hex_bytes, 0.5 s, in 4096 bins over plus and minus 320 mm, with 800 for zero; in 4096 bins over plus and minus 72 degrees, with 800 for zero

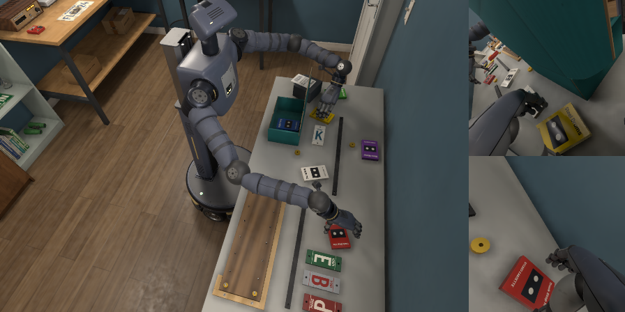R 317 1086 444, 0 98 -21, 100 1 4, 87, tips 15 -4 124, 21 97 126, 4 98 125, -12 99 122, -28 97 106. L 370 1085 1088, -1 100 0, 61 0 79, 87, tips 15 4 125, 21 -97 125, 4 -97 125, -12 -98 122, -28 -98 106. Base. Camera 1135, -6 80 60, 100 8 0

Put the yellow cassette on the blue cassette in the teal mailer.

8237FF8AF8008008007688018568018007B68017FD7AA8008007A38008027A38187FC8028B28008008007658007B780180084E8018008587FD80085D8017FF857819800800800
